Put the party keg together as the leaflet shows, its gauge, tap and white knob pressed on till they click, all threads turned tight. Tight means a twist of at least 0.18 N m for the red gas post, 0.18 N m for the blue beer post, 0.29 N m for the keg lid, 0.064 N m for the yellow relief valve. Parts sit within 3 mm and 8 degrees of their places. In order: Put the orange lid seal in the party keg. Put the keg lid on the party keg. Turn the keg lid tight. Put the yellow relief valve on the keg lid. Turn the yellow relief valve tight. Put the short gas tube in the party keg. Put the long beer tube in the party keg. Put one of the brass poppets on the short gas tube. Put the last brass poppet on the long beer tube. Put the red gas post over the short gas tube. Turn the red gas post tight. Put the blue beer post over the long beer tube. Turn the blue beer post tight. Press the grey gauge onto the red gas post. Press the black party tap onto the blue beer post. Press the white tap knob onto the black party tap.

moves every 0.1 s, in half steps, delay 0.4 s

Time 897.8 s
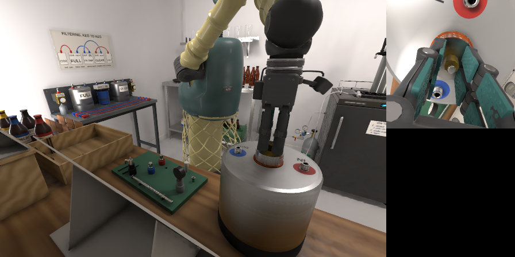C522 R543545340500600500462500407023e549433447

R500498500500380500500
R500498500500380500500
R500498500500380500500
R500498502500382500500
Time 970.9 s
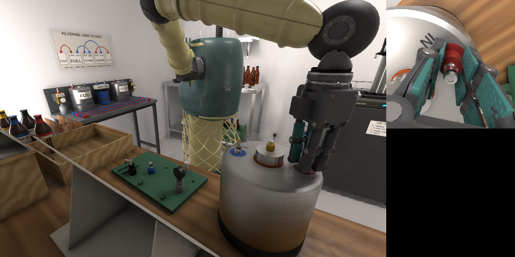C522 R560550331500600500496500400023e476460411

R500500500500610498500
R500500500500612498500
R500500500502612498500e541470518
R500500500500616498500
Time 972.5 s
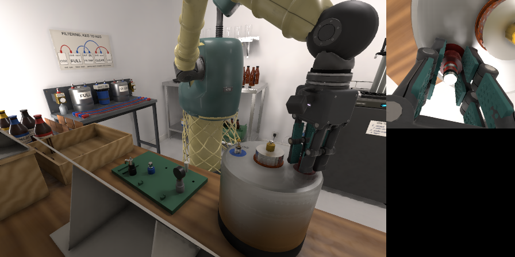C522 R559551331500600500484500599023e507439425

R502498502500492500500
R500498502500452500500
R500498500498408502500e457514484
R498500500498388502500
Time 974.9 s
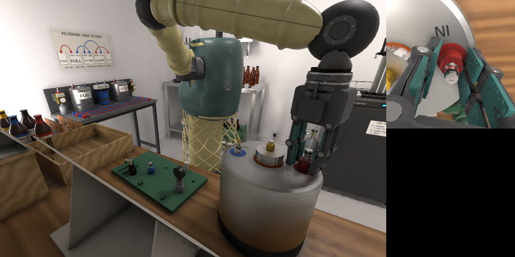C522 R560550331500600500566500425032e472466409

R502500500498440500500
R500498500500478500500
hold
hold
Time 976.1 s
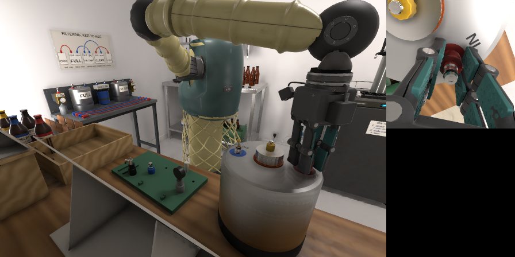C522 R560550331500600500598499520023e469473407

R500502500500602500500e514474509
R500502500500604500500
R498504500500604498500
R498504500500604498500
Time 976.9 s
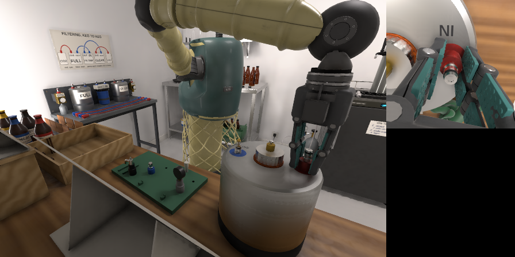C522 R560551331500600500564500423023e472466409

R498504500500602498500
R498504500500602498500e525470513
R498504500502602498500
R500504500502604500500
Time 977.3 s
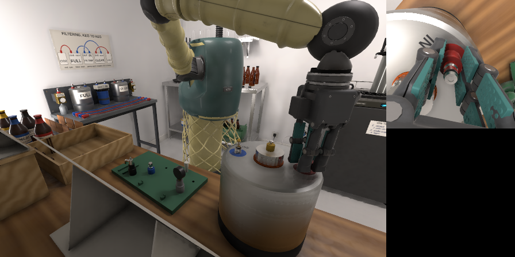C522 R560551331500600500481500402023e478459412

R500502500502604500500
R500502500500604498500e535468516
R500502500500602498500
R500502500500602498500
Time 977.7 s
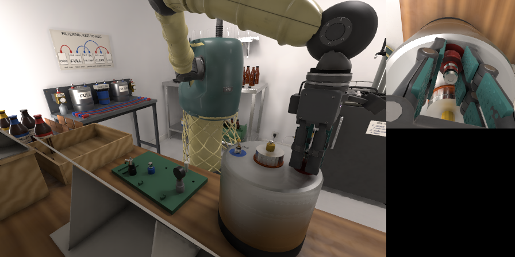C522 R560551331500600500424500435023e482454414

R500502500500598498500
R500502500500574498500
R500502500500550498500e498500500
R498502500500540498500e482510493
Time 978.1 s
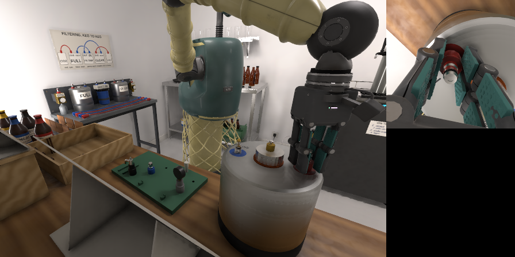C522 R560551331500600500400500507023e489448417

R498502500500538498500e480512491
R498502500500538498500e478512491
R500502500500536498500e480512493
R500502500500526498500
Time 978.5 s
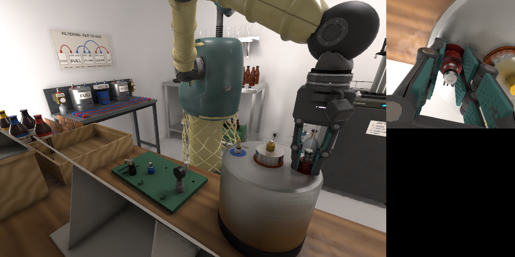C522 R560551331500600500420500560023e494445419

R500502500500518498500
R500500500500496500500
hold
hold
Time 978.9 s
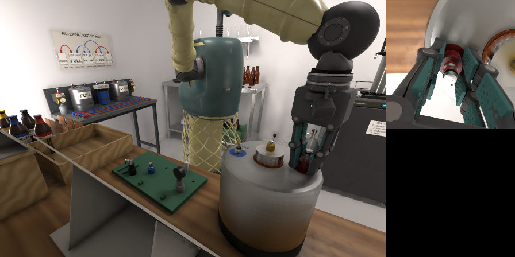C522 R560551331499600500439500579023e490447418

hold
hold
R500500500500498500519
hold
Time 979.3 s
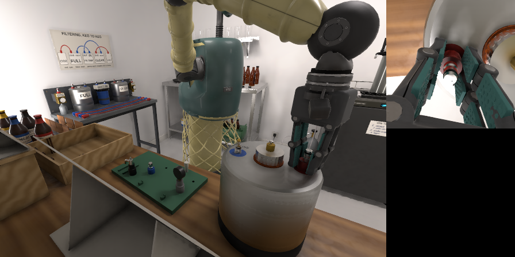C522 R560551331500600500442500581023e490448417

hold
hold
R502490502
R500466502
R494442506498498500500
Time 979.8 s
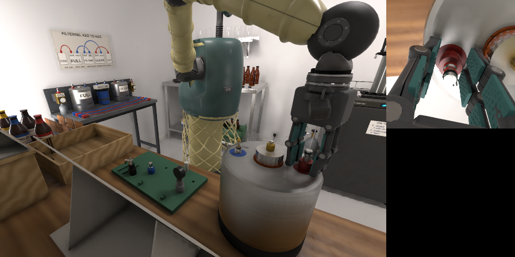C522 R559551331500600500441500581043e490448417

R471430519498492500500
R446436534494482502500
R424458545484466501500
R414482550474456501500
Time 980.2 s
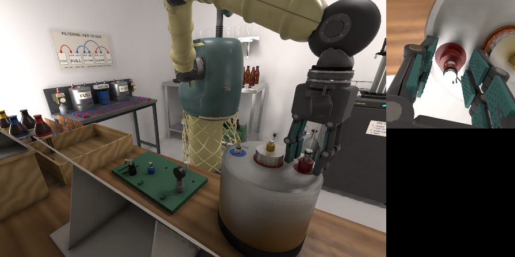C522 R559548331500600500441500580042e489446418

R414498550468452503500e395444569
R418502548466452506500
R420506548463454510500
R418508550463454512500
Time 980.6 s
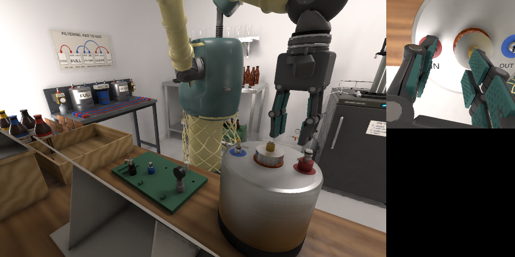C522 R549536337500600493430504571042e476436426

R414512552467454517500
R411516554471454521500
R409520556477452525500
R405524558485452527500
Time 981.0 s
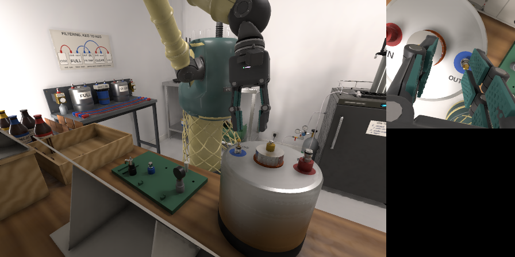C522 R531537347503595468409516539042e455425442

R403530558497452530500
R405536556507452530500
R414538552517454529500
R420538548523458527500
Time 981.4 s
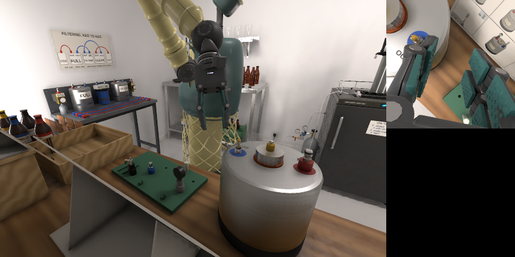C522 R512540359506586449400507501042e442418458

R422540547527458525500
R424546547533456524500
R428552545537456520500
R432558543537456516500
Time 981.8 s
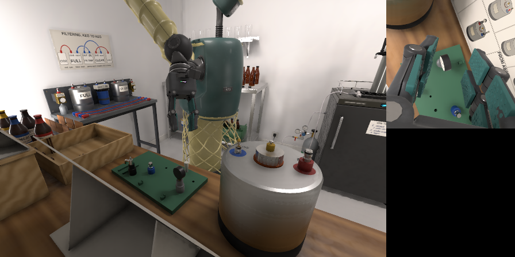C522 R492547372506588454407488465042e424421467

R436566539535452514500
R442574537532452511500
R455580528522464507500
R471578519514476505500
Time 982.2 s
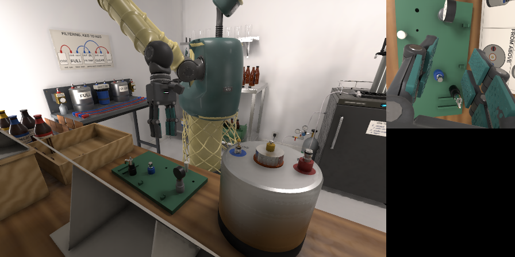C522 R476557382503597476427486433042e407433470

R485562511506486502500
R496540504
R500518502
hold
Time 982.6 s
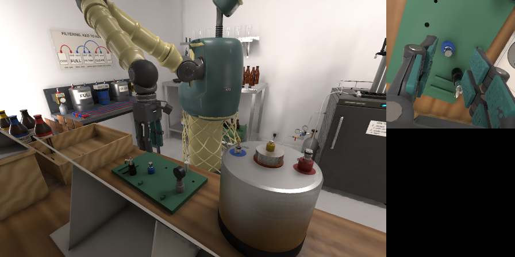C522 R463572390501600497454498411042e397448467

R502498500
hold
hold
hold
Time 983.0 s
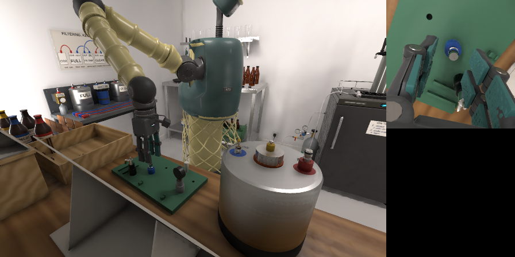C522 R461582391500600500459500409042e396453463

R502498500
hold
hold
R502500500
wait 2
R500516498
R498534496500498500500
R498548496
R500550496
